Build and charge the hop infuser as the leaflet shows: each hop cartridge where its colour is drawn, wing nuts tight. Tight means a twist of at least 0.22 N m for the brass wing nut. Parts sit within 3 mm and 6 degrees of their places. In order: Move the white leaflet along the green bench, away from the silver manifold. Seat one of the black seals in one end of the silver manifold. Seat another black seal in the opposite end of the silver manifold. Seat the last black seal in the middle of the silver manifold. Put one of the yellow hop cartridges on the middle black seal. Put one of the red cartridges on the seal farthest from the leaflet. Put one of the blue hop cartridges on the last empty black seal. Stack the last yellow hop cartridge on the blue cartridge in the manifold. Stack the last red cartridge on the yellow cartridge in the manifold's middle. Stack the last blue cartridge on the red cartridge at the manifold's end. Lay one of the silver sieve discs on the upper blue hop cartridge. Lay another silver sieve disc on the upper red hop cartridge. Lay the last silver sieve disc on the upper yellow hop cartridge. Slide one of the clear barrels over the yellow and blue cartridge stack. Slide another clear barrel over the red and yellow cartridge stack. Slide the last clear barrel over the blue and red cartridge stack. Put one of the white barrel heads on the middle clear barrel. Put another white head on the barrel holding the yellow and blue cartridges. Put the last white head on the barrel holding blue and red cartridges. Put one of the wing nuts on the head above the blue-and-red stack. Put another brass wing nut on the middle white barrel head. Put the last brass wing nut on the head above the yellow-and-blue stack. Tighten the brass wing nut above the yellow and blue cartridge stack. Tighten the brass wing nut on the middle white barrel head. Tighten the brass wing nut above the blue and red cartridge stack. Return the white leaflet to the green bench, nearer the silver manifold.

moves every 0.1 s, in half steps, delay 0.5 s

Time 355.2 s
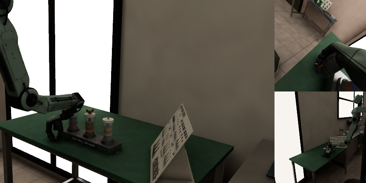C513 R395655631499600500409500541015t520539649i531572650m508573649r487549580e385577550

R500500500t501512497i499497498m500494498r500500496
R500494500
R500482500r500500496
R500464500r500500497
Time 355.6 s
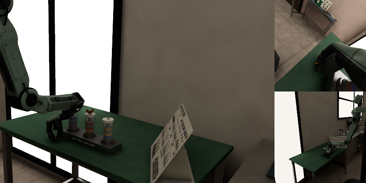C513 R395654631500600500409500541010t520540649i531568651m508571650r487549580e385578550

R500452500r500500497
R500452500r500500497
R500458500r500501497
R500476500
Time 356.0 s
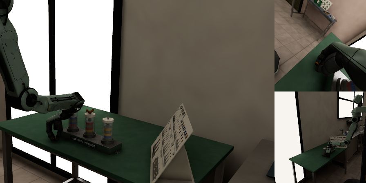C513 R395653631499600500409500541008t520542649i531568650m509570651r487549576e385578550

Rr500501497
hold
hold
R502488497500504500500r500501498
